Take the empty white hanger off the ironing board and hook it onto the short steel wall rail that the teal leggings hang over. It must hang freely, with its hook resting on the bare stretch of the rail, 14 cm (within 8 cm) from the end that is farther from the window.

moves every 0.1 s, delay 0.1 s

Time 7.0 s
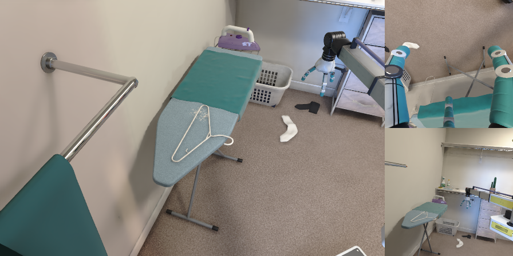C545 R661732562500600500409500459142t500418647i571541647m429541647e665670537

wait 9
R499500499
R493500497503502501500t500504500i497498500m503498500
R485499493507506501500t500507500i494497500m506497500
R474498486513510503500t500510500i492495500m508495500
R464495481517513506500t500510500i491495500m509495500
R454492475520516510500t500508500i491495500m509495500
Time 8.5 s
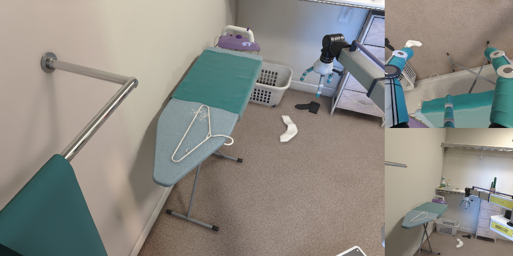C545 R656731560498600509406501466133t500426647i564537647m436537647e661670529

R447488473520519513500t500506500i491495500m509495500
R444485471518520516500t500505500i491495500m509495500
R443483472515519518500t500506500i491495500m509495500
R443485472510518518500t500507500i491495500m509495500
R443488473505517518500t500508500i491494500m509494500
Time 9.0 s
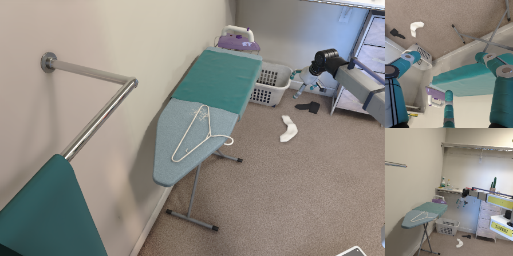C545 R629725547484589542401485496104t500437647i550529647m450529647e647670497

R443493474499517517500t500508500i491494500m509494500
R443497474495516516500t500508500i490494496m510494496
R443500474493516515500t500508500i490494492m510494492
R443500474492516514500t500508500i490495489m510495489
R443500474491516514500t500508497i491495490m509495490
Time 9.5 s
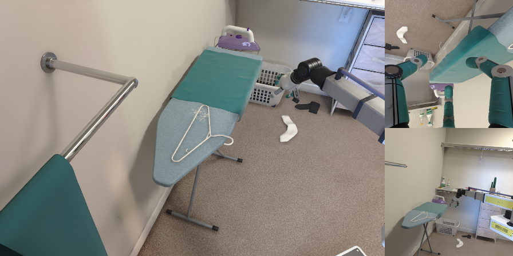C545 R600722533474584547413459525071t500450647i535520643m465520643e628670482

R443500474491516514500t500509493i491495493m509495493
R443500474491517514500t500510490i497498497m503498497
R443500474491517514500t500510489i498499499m502499499
R443500474490516513500t500510493i498499500m502499500
R443500474489516513500t500507498i496498498m504498498
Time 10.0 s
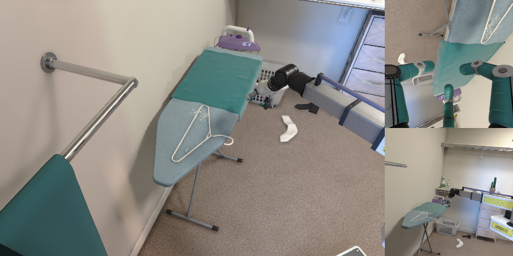C545 R571722519467584543436447556045t500466637i525514633m475514633e606670473

R442500474489517513500t500505501i487492493m513492493
R443499474489517513500t500495501i499500500m501500500
R443500474489517512500t500498498i503502502m497502502
R444500474488517511500t500503498i505503503m495503503
R449500477489516510500t500504498i503502501m497502501
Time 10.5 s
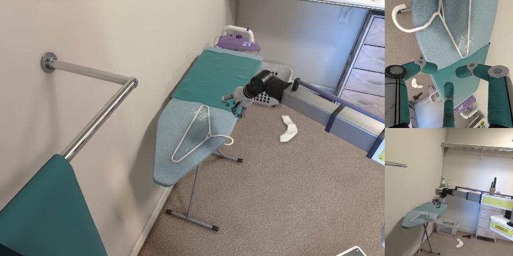C545 R542722505461584537468450580035t500469634i520512631m480512631e583670465

R458499480491513509500
R469499486493510507500t500501500
R479500490495506504500
R489500495497503502500
hold
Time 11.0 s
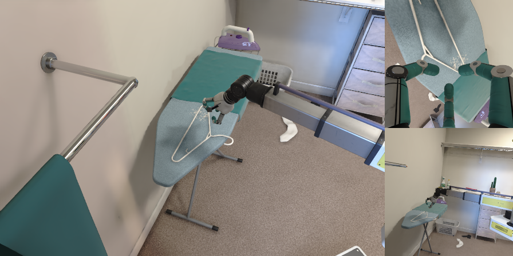C545 R522722496458584533492460591037t500473633i523513632m477513632e567670459

hold
hold
R500503500498500497500
R499508500496500494500
R498513501492500489500
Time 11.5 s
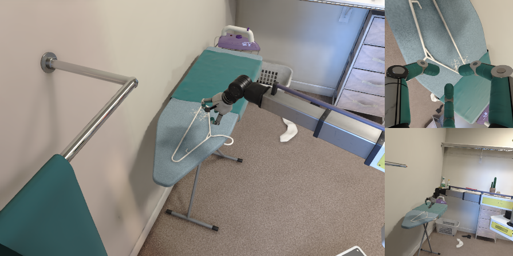C545 R521723495459586532492462592037t500474633i523514632m477513632e566670459

R498516501489500486500
R497516501487500484500
R497513500486501484500
R497510500486501483500
R498507500487500484500
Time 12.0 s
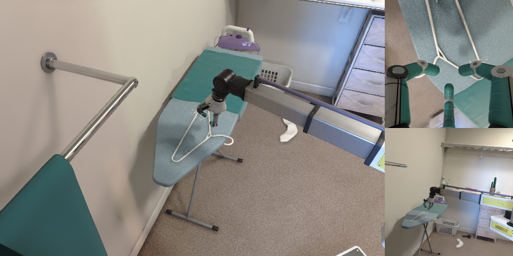C545 R521730495483598513486484598037t500474633i523514632m477514632e552670469

R498503501490500487500
R499501500493500491500
R499500500496500495500
hold
hold
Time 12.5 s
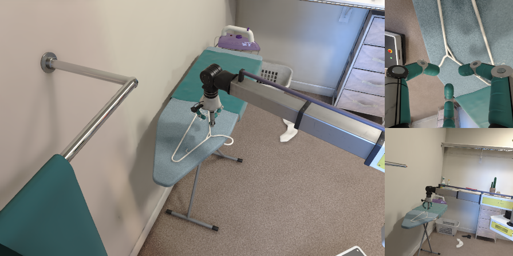C545 R520731495500600500485500599037t500474633i523514632m477514632e540670478

hold
R500502500
R500507500e500507499
R500515500e500515500
R500523500e500521500
R500529500e500524500
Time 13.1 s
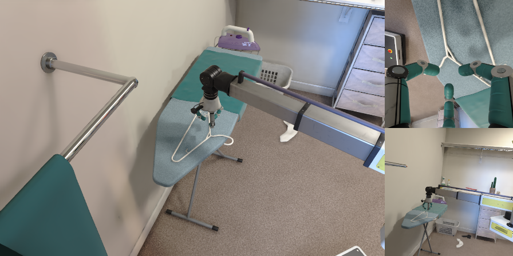C545 R520734494500600500485500599037t500474633i523514632m477514632e540673478

R500531500e500524500
R500531500e500524500
R500531500e500524500
R500530500e500524500
R501530500e500524500
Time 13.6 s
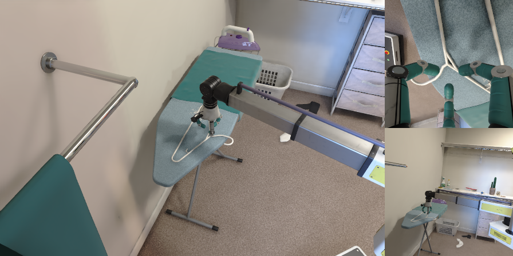C545 R520747494500600500485500599037t500474633i523514632m477514632e540685478

R500530500e500524500
R500527500e500524500
R500522500e500522500
hold
R500505501t500499502i501500502m499500502
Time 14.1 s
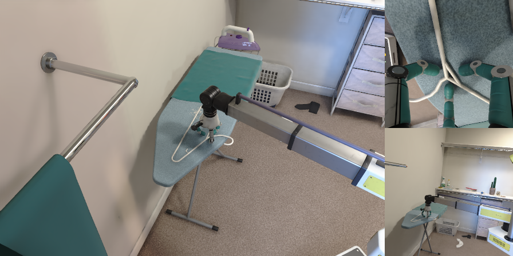C545 R520759494500600500485500599035t500475631i522513631m478513631e540697478

Rt500499503i500499502m500498502
R498503502t500503501i495496500m505496500
Rt500507499i490493496m510493496
Rt500508499i489493496m511493496
Rt500506500i492495497m508495497
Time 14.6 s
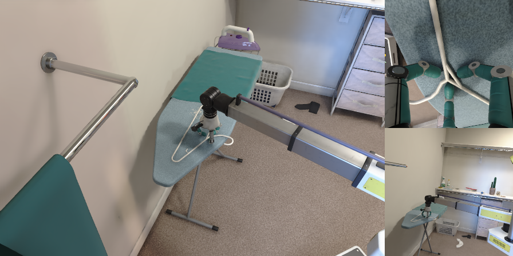C545 R520759494500600500485500599026t500478628i518511628m482511628e539698478

Rt500504502i493497499m507496499
Rt500506499i490495496m509495496
Rt500508498i487493493m512493493
Rt500506499i491495496m509495495
Rt500503500i494498498m506498498
hold
Rt500501501i496499499m504500499
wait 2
R499499501
R499493501e501491500
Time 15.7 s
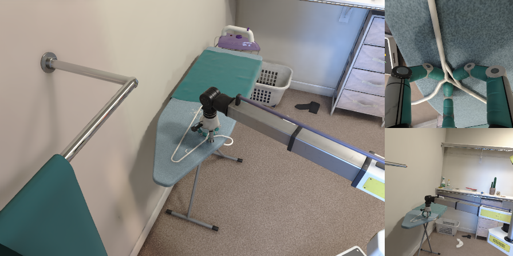C545 R520759494500600500485500599016t500483628i515508627m486507628e539698478

R499483501e500483500
R500474500t500503501i495498500m505499499e500477500
R501470500t500503500i494497499e500475500
R500470500t500504499i493496497m506498498e500476500
R500473500t500505498i491495495m508497496e500476501
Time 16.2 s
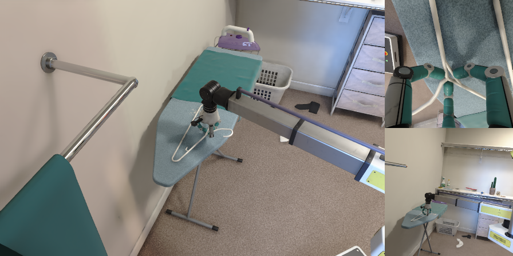C545 R520750495500600500485500599016t500484630i515508631m487507630e539690478

R500479500t500506498i490494493m508497496e500479501
Ri488493492m508497496
R500497500t500505498i487493491
Rt500505497i486492489m508497495
Rt500506497m509497495
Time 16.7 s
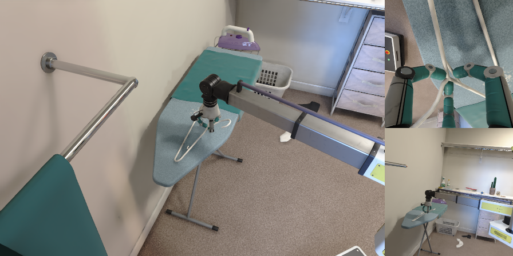C545 R520743494500600500485500599013t500486630i515508632m489506629e539682478

Ri485492488
Rt500506497i485491487m510497494
R500503500i484491486m511497494e500503501
R500510500t500507496i483490485m511496493e500510501
R500519500e500518501
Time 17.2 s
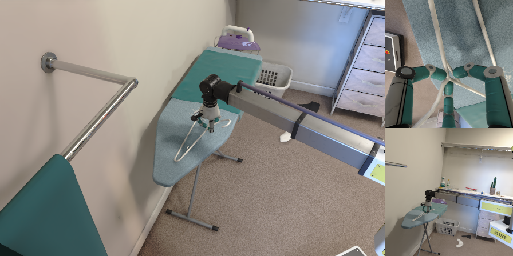C545 R520744494500600500485500599012t500487629i515508632m489506629e539682478

R500525500t500508496i482490484m513496492e500523500
R500528500t500509495i481489483m514496491e500524501
R500526500e499524501
R500521500t500510493i480488482m516496489e499521501
R500512500t500511492i481489483m517496488e499512501
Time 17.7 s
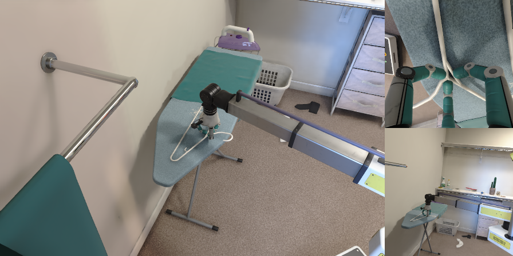C545 R520756494499600500485500599013t500486631i515508631m488505631e540693478

Ri480488483m517497487
Rt500512491m518497486
Ri479488482
Ri479487482m519496485
Rt500513491i478487481
Rt500508495i486491490m512496492
Rt500501499i497498499m502500499
Rt500499500i499500500m500501500
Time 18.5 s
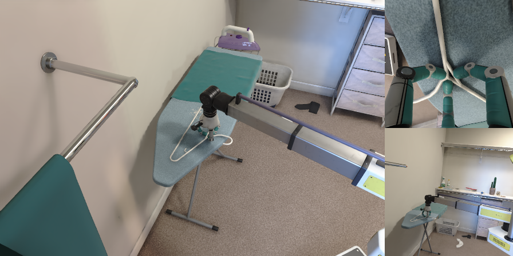C545 R520758494500600500485500599013t500486631i515508630m488504631e540696478

Ri500501500m499501500
Rt500499500
Rt500499499i501500499m499501499
Rt500496499i504502500m496502499
Rt500491500i508504501m491507500
Rt500488502i510506502m489508501
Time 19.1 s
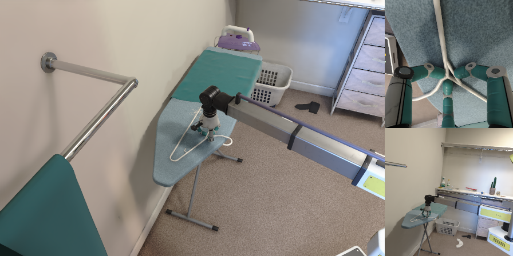C545 R520758494500600500485500599018t500483631i517510630m486506631e539696478

Rt500489502i509505502m491507501
Rt500494501i505503501m494504501
Ri501501500
hold
hold
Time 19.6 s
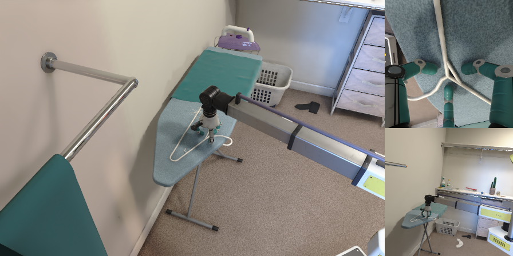C545 R520758494500600500485500599045t500470633i527516632m474515632e539696478

R500498500
R500493500e500493501
R500485500e500485501
R500480500e500480501
R500481500e500482501
R500489500e500489501
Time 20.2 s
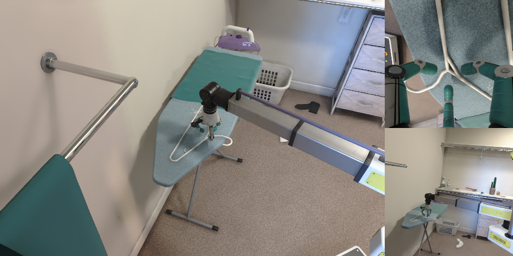C545 R520752494500600500485500599045t500470633i527516632m474515632e539691478

hold
hold
R500501501500501500500t500499500m501500500
Rt500502500i497498500m503499500
R500500501500501500500t500503500i496498500
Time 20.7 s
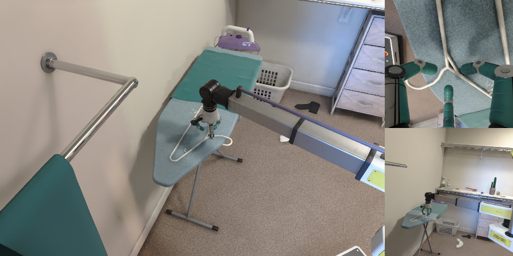C545 R520750495500600500485500599045t500470633i527516632m474515632e539689478

R500500501500501500500
Rt500503499i498499499m502499499
Rt500506498i494496497m507496497
Rt500501500i499499500m501499500
Ri501500501m499501501
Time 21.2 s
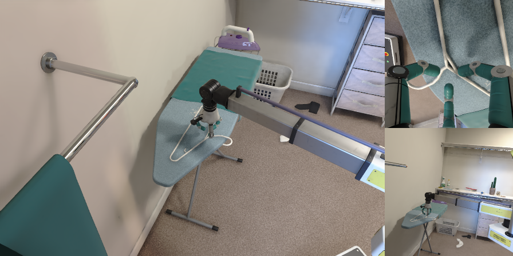C545 R520750495500600500486500599031t500476631i521512631m480512631e539689479

Rt500497501m497502502
R500503500i502501501
R500509500e499509501
R499517500e499517501
R499522500e499522501
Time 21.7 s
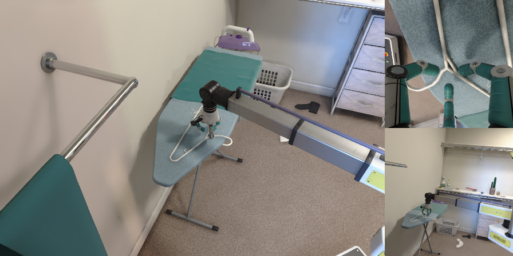C545 R520752495500600500486500599037t500473632i523513632m477513632e539690479

R500522500e500522501
R501515500e500515501
hold
Ri502501503m497500503
R498503502t500501502i498499501m501498501
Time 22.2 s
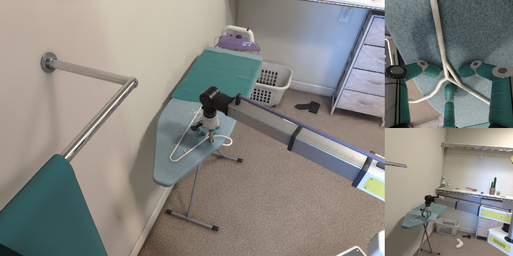C545 R520759495500600500486500599035t500475629i523513629m478514629e539698479

Rt500504501i495497500m505496500
Rt500506500i492495498m507494498
hold
Rm504497500
Rt500505501i494496499m506497499
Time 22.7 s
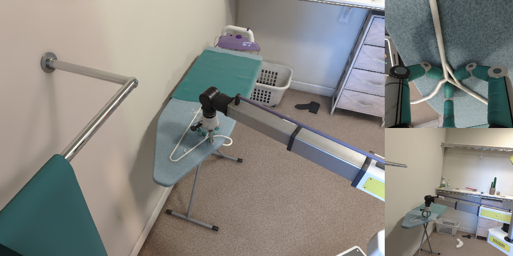C545 R520759495500600500486500599021t500480627i516509627m485509627e539698479

Rt500511497i487492492m513493492
Rt500514494i483490487m517491487
Rt500511495i484491489m516492489
Rt500513494i482490488m517492488
Rt500514494i481490488m518492488
Ri481489487m518492487
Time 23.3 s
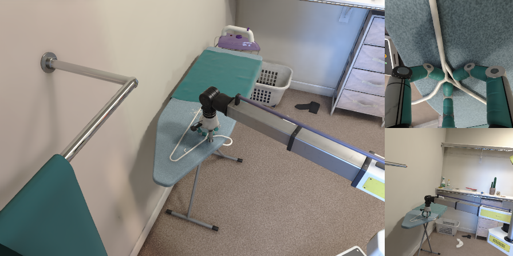C545 R520759495500600500486500599015t500484627i514508627m487506627e539698479

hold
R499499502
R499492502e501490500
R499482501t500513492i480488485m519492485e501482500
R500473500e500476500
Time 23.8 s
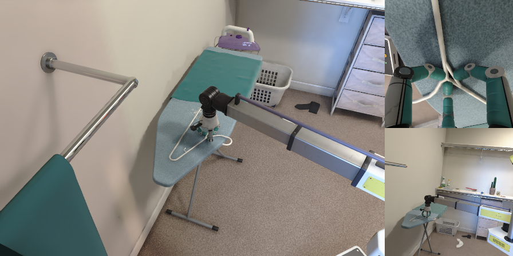C545 R519759495500600500486500599014t500486629i514509628m487505629e539697479

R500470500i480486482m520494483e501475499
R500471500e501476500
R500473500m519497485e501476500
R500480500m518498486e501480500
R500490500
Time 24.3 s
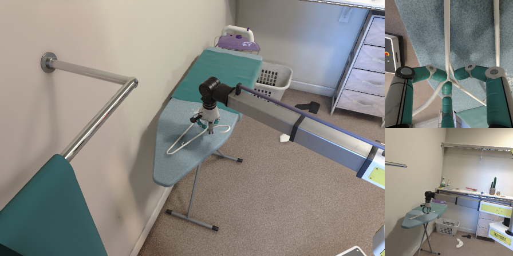C545 R519746495500600500486500599011t500488627i514510630m489502627e539684479

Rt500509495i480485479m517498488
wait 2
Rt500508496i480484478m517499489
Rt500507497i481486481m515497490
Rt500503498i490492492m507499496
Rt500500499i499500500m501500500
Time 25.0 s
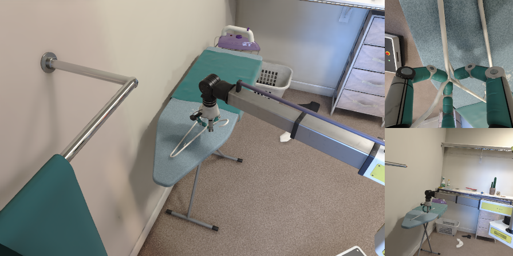C545 R519744495500600500486500599010t500489626i514510630m490503626e539682479

Rt500499500i500501500m500501500
Ri500501500m500501500
Rt500500499i501500499m500500499
Rt500498499i502501499m499500499
Rt500493501i505503500m494504501
Rt500486505i509504501m487509503
